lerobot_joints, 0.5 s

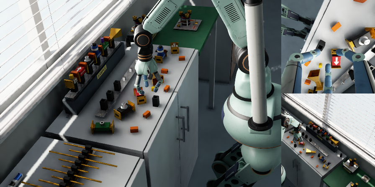R joints -16 12 119 -3 41 17, 376 111 88, 0 0 -100, 100 2 0, 49, tips 0 -32 147, 28 16 146, -28 16 147. Torso joints 272. Base. Camera -125 1326 1002, 33 -74 -58, -93 -35 -9
{"j1.pos": -15.9, "j2.pos": 12.3, "j3.pos": 119.2, "j4.pos": -2.9, "j5.pos": 40.8, "j6.pos": 17.1, "grip.pos": 34, "thumb_x.pos": 0.0, "thumb_y.pos": -31.9, "thumb_z.pos": 146.8, "index_x.pos": 28.0, "index_y.pos": 16.3, "index_z.pos": 146.3, "middle_x.pos": -28.0, "middle_y.pos": 16.4, "middle_z.pos": 146.9, "t1.pos": 272.4, "forward.pos": 0.0, "left.pos": 0.0, "turn_left.pos": 0.0}

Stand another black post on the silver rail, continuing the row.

{"j1.pos": -16.5, "j2.pos": 11.4, "j3.pos": 125.3, "j4.pos": -3.4, "j5.pos": 35.7, "j6.pos": 17.6, "grip.pos": 34, "thumb_x.pos": 0.0, "thumb_y.pos": -31.9, "thumb_z.pos": 146.8, "index_x.pos": 28.7, "index_y.pos": 16.2, "index_z.pos": 146.4, "middle_x.pos": -27.8, "middle_y.pos": 16.4, "middle_z.pos": 147.0, "t1.pos": 272.5, "forward.pos": 0.0, "left.pos": 0.1, "turn_left.pos": 0.0}
